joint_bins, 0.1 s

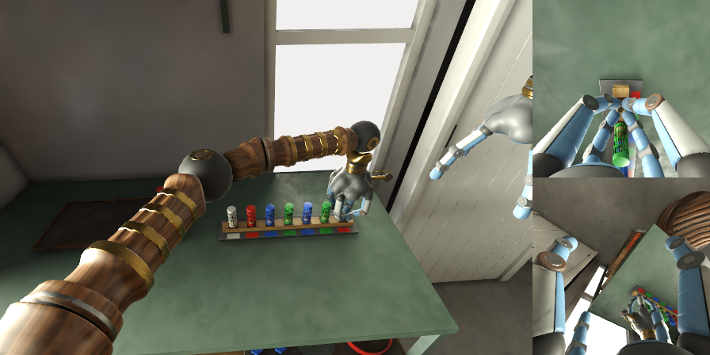R joints 70 105 -76 100 108 -101 -56, 628 -441 311, 0 0 -100, 0 100 0, 195, tips 0 -110 179, 109 0 179, 0 109 179, -109 0 179. L joints -3 85 -87 62 84 -90 120, 741 -185 53, 0 0 -100, -58 -82 0, 12, tips 0 15 177, 16 0 178, 0 -16 178, -16 0 178. Torso joints 249. Base. Camera 124 5 657, 79 8 -61, 10 -99 0

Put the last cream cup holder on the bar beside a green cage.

128 128 128 128 128 128 128 255 128 128 128 128 128 128 128 128 128 128 128 128 128 128 128 128 128 128 128 19 128 130 128 130 128 129 128 126 128 126 128 129 128 128 128 128
